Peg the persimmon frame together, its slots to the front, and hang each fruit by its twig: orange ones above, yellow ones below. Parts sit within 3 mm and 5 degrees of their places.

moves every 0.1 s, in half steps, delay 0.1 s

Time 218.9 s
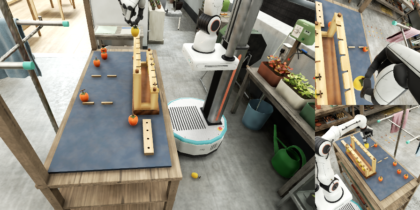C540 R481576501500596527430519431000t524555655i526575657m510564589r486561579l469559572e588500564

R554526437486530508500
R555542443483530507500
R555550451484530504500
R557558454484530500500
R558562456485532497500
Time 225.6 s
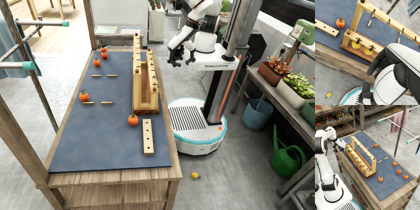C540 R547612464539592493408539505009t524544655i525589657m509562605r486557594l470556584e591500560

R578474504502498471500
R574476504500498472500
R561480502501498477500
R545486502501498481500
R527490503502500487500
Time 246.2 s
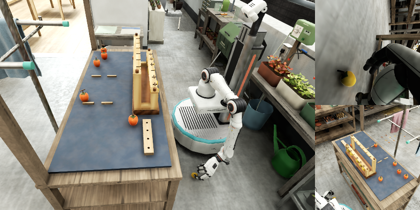C540 R605849449434570527462500407068t521522676i534611678m509612678r486557594l470556585e649701487

R500514500
hold
R500498500
hold
R500500500t500502500i500498499m500498500
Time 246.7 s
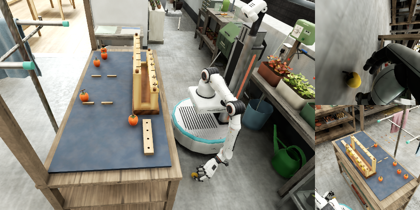C540 R605852449434571526462499407068t521522676i534611678m509612678r486557594l470556585e649703487

R497514499t500504500m500499500r500500499l500500499
R496528500499502498500t500502500i500498500m500498500r499500500l501500500
R494534501t500502500r500500499
R497532499t500499500r500500501
R500530500r500501500
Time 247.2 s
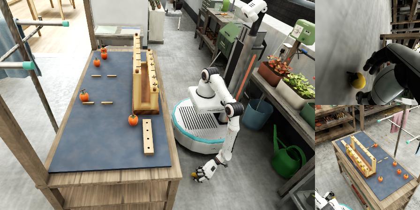C540 R604858449435571527461500408063t521525676i534609678m509609678r486557594l470556584e647710489

R500524500r499500500
R500512500r500500499
R500502500
hold
hold
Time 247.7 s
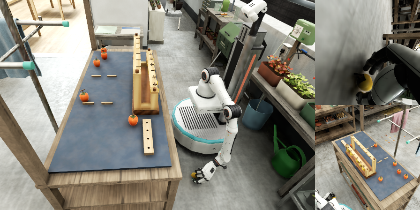C540 R604862449435571527462499408064t521524676i534609678m509609678r486557594l470556585e647714490

Rt500502500i500497500m500498500
Rt500505500i500495500m500495500
Ri500495500
Rt500504500i500495500m500496500
Rt500503500i500495500m500496500
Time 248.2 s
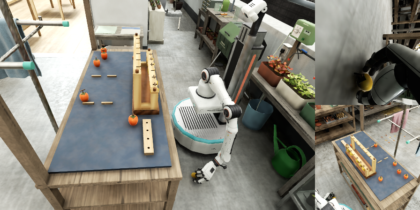C540 R604862449435571527462499408054t521528676i534603678m508604678r486557593l470556585e647714490

Rt500503500i500495500m500496500
Rt500504500i500495500m500496500
Rt500504500i500495500m500496500
Rt500504500i500495500m500496500
Rt500504500i500495500m500496500
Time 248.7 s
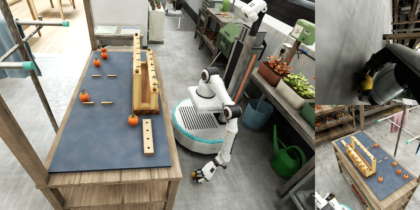C540 R604862449435571526462499408042t522533676i534595678m508598678r486557593l470556585e647714490

Rt500504500i500495500m501496500
Rt500499500i500500499m501496500
Ri500500499m500496500
Rt500504499i500497499m500500499
Rt500510498i499494499m500499499r500501497l500500497
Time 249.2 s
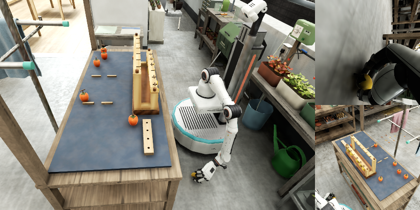C540 R604862449435571526462499408039t522533677i534593678m509594678r486557593l470556585e647714490

Rt500509499i499496500m500500499r500500496
R500496500i499496500m500498500r500500496l501500496
R500480500t501507499i499495499r500500496l501501496
R500460500r500500496
R501440497t501507499m500497499r500501496l501501497
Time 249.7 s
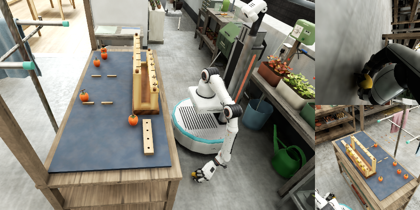C540 R604858449435571526462499408036t521535677i533592678m509594678r486557587l470557579e647709488

R500432500i500494499r500501496l500501497
R500428500t501509499r500501496l500501497
R498430501501502502500t501510498m499497499r499501496l500501497
R499440498i499494498r499501497l500501497
R500456500t502509498r499501497
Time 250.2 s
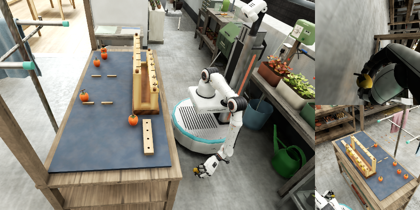C540 R604840449435572526462499408035t521536677i534592678m509594678r486558582l470558574e648691486

R498476501
Rr500502499l500501499
hold
hold
R500476500
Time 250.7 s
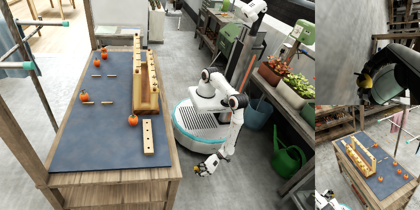C540 R604837449435571527461499408035t522536677i534592678m508594677r486560580l469560573e648688486

R500452500
R502428499
R500412500
R497400499500502500500
R495396503500504500500
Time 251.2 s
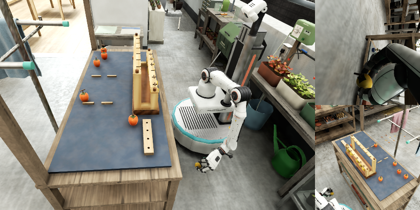C540 R604817449435572526461498408035t522536677i534592678m508594677r486560580l469560573e647669488

R491394505500508500500
R486394508499510498500
R481396511499512498500
R477396513498516497500
R476396514496520498500
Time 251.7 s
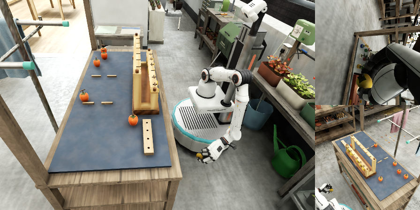C540 R600789452440574530453497412035t522536677i534592678m508594677r486560580l469560573e642642498

R470398517496522498500
R467398519495524496500
R463398521494526494500t500509498i499493498r499501499
R462398522494526494500
R464400522495526496500
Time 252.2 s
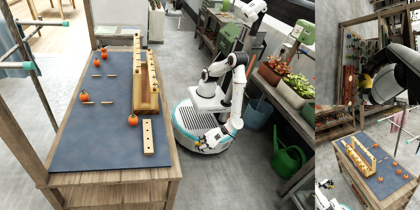C540 R592762458452579537435496424035t521536677i534592678m508594677r485561579l469560572e632621514

R463398521495526496500
R462398522495526496500
R463400523494526494500
R464400522494526494500
R462398522495526496500
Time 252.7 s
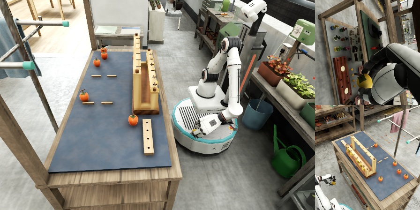C540 R583735464466585541419496442035t521536676i534592678m508594677r485561579l469560572e624608534

R462400522495526496500
R464404522495524496500
R470416519495520496500
R476434514498516497500
R483454510499512498500
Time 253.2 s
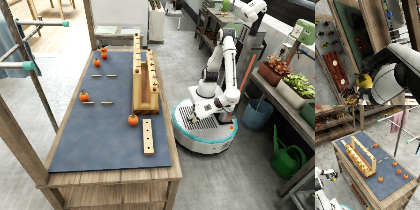C540 R575712470479588542409498459035t521536676i534592678m508594677r485561579l469560572e620603550

R491478505
R497492502501502502500
hold
hold
hold
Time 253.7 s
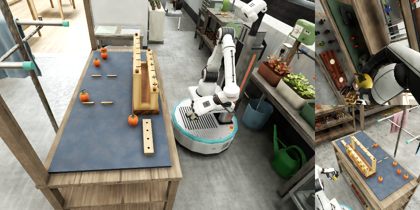C540 R574710470480588543408498462035t521536676i534592678m508594677r485561579l469560572e620602550

R501494502
R501488502e499492498
R500482500e501482497
R498478501e500476496
R499472503e499472498
R501464502e499466498
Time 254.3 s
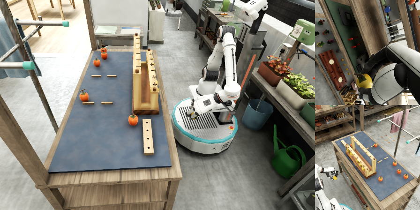C540 R574705470480588543408498462035t521536676i534592678m508594677r485561579l469560572e620597550

R500458500e500460500
R498454501e500458500
R498448501e499456503
R501446502e499456503
R501452502e500458500
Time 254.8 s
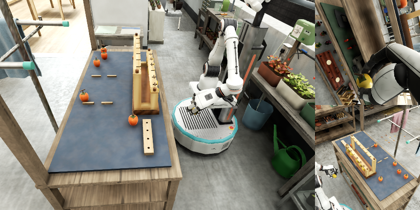C540 R574693470480588543408498462035t521536676i534592678m508594677r485561579l469560572e620586551

R500458500e499460498
R500460500t502509498i498493498m501498499e501462497
R499458503e499460498
R499458503e499460498
R498460501e501460497
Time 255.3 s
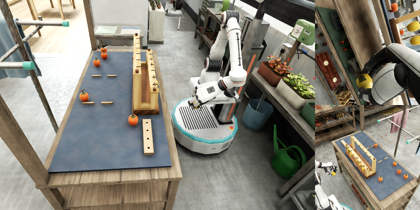C540 R574681470480588543408498462035t521536676i534592678m509593677r485561579l469560572e620575551

R500462500e500460496
R501458502e501460497
R501458502e500460500
R499460503e499462498
R499458503e499460498
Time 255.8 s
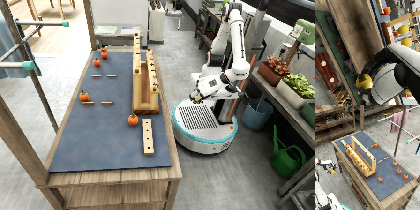C540 R574670470480588543408498462035t522536676i533592678m509593677r485561579l469560572e620564551

R500456500e499458498
R500458500e501458497
R499458503e499460498
R499456503e500460500
R501456502e499460498
